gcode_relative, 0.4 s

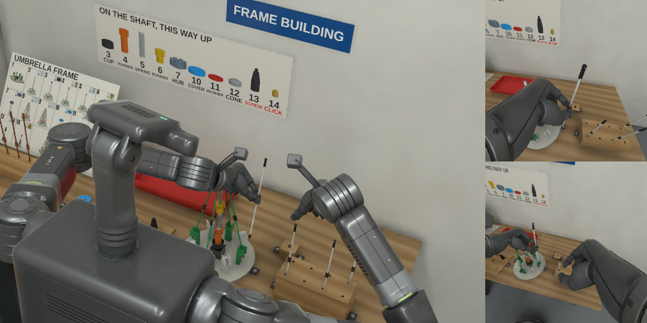R 407 -172 381, 4 50 -87, 100 -9 0, 5, tips 15 33 124, 15 61 126, 6 43 74, -10 40 66, -22 39 60. L 505 -34 294, 26 -59 -76, -91 -41 0, 0, tips 15 -39 124, 17 -54 126, 7 -44 64, -10 -43 57, -22 -41 52. Base. Camera -572 -457 1247, 74 32 -59, 44 -90 6

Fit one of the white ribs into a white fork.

T2 G91 G1 X-18.4 Y74.5 Z-7.6 A5.0 B1.5 C12.1 S0.0
